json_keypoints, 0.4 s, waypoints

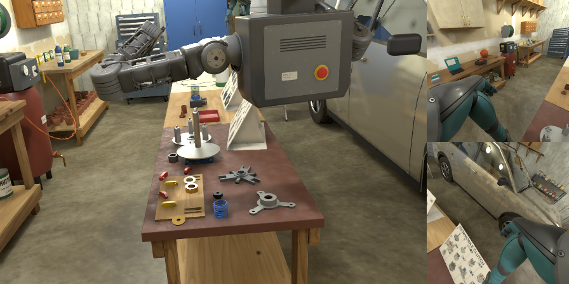R 623 -31 592, 10 12 -99, 10 -99 -11, 72, tips 15 -12 123, 15 106 124, 6 44 74, -10 40 66. L 514 426 429, 40 -24 -89, -63 -77 -8, 96, tips 15 12 123, 21 -106 124, 4 -106 125, -13 -107 122. Base. Camera -1190 549 704, 91 -21 -34, -25 -97 -6
{"right": {"points": [611.5, -44.8, 710.8, 618.9, 14.8, 597.1, 628.1, -76.3, 587.2], "thumb": [15.1, -12.3, 123.0], "index": [15.3, 105.6, 123.8], "middle": [6.3, 43.9, 74.2], "ring": [-10.1, 40.3, 65.8]}, "left": {"points": [466.4, 454.6, 535.0, 477.7, 381.7, 424.0, 550.9, 471.2, 433.2], "thumb": [15.0, 12.0, 123.1], "index": [21.1, -105.7, 124.2], "middle": [4.0, -106.2, 125.3], "ring": [-12.6, -106.9, 121.5]}, "base": [0.0, 0.0, 0.000]}

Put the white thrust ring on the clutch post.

{"right": {"points": [613.1, -42.2, 704.3, 620.4, 18.4, 591.3, 629.5, -72.2, 580.5], "thumb": [14.9, -12.0, 123.1], "index": [15.6, 105.6, 124.2], "middle": [6.5, 43.6, 74.9], "ring": [-10.0, 40.4, 66.5]}, "left": {"points": [441.4, 436.0, 431.2, 479.9, 344.8, 341.9, 540.7, 443.6, 342.7], "thumb": [15.0, 11.9, 123.1], "index": [21.1, -105.6, 124.2]}, "base": [-0.1, 0.0, 0.000]}
